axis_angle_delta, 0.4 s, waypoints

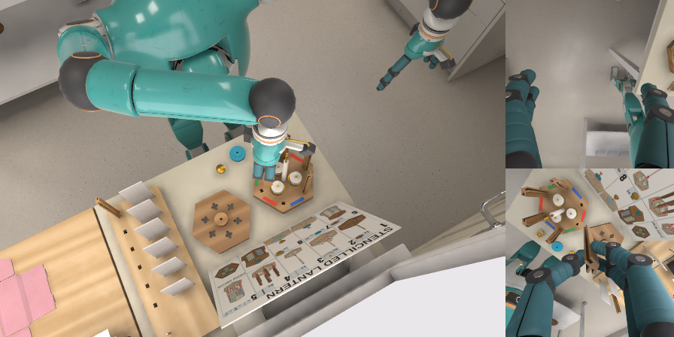R 489 -7 1176, 2 -3 -100, 75 -66 4, 1, tips 0 -9 145, 12 9 146, -12 9 146. L 415 433 1106, 0 0 -100, 0 -100 0, 126, tips 0 75 145, 12 -74 147, -12 -74 147. Base. Camera 733 -149 1885, -33 15 -93, 47 88 -3

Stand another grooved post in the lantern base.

right position: 1.6 4.3 -9.0; rotation: 0.01 -0.09 1.00 8.1; gripper: 0.0; thumb: 0.0 1.4 -0.7; index: 0.0 -1.3 -0.6; middle: 0.0 -1.1 -0.4
left position: 0.1 0.0 0.1; rotation: -0.34 -0.94 0.02 0.1
base: 0.0 0.0 0.0
